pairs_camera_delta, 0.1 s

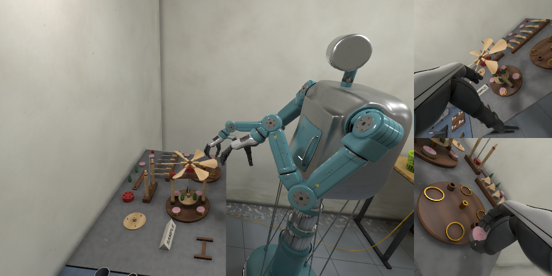R 35 113 1382, -8 89 44, -96 5 -27, 32, tips 15 22 124, 22 69 125, 4 69 125. L 128 103 906, -7 89 44, 100 9 -1, 96, tips 15 12 123, 21 -106 124, 4 -106 125. Base. Camera 784, 7 -89 -44

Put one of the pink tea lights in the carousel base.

R: position x=+5 y=+20 z=-47 rotation rx=+0.1 ry=-2.2 rz=-1.1 grip=-15 thumb thumb_x=+1 thumb_y=+9 thumb_z=-2 index index_x=-1 index_y=-6 index_z=-2 middle middle_x=+0 middle_y=-3 middle_z=-1 | L: position x=+0 y=+0 z=+0
